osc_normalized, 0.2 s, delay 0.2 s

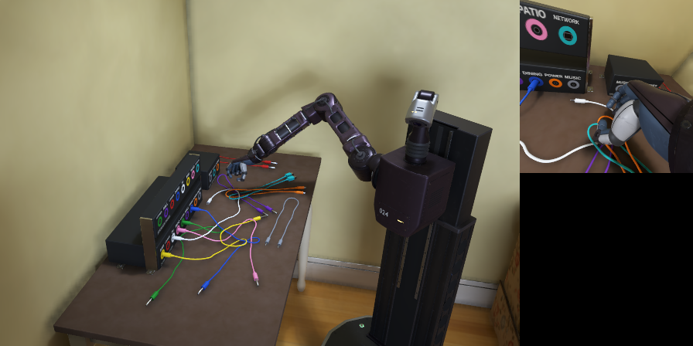R 245 -650 87, 45 10 -89, 23 -97 0, 14, tips 14 21 91, 14 58 91, 5 36 62, -8 34 56, -18 33 50. Base. Camera 1247 719 1054, -56 -67 -48, -77 63 1

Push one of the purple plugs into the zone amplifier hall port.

[-0.013, 0.054, -0.004, 0.002, 0.006, 0.230, 0.65, 0.000, 0.000, 0.000, 0.000, 0.000, 0.000, 0.000, 0.000, 0.000, 0.000, 0.000, 0.000, 0.000, 0.000, 0.000, 0.000, 0.000, 0.000]
